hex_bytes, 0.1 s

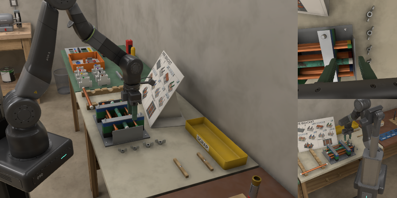R -62 594 1037, 0 100 0, 37 0 -93, 48. Base. Camera 724, 1 45 89, 100 -2 0

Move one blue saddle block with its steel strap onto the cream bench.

79E74F8388008008008F9800800800
